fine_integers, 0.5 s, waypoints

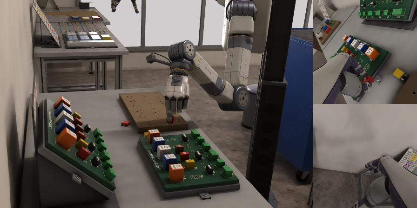R 614 -64 327, 0 0 -100, 100 0 0, 96, tips 15 -12 123, 21 106 124, 4 106 125, -13 107 122, -28 104 102. L 283 647 78, 1 -1 -100, 1 -100 1, 1, tips 15 -35 124, 16 -58 125, 6 -45 63, -10 -42 56, -22 -41 51. Base. Camera 149 1815 554, 14 -93 -35, -99 -17 4
61386,-6397,32718,-22221,-22203,-7,9600,1494,-1202,12307,2111,10563,12425,395,10632,12533,-1255,10667,12163,-2814,10435,10223,28299,64662,7847,31306,199,98,144,1523,-3496,12425,1581,-5771,12526,633,-4510,6330,-1029,-4184,5625,-2173,-4134,5108,0,0,0

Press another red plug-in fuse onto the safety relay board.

61372,-6392,32713,-22221,-22203,11,9600,1492,-1200,12307,2112,10562,12425,393,10631,12533,-1256,10666,12164,-2815,10434,10224,25611,74282,7262,30763,6310,41,0,1624,-4945,11952,1775,-4368,11997,628,-4512,6323,-1003,-4169,5623,-2098,-4049,5179,-6,13,1
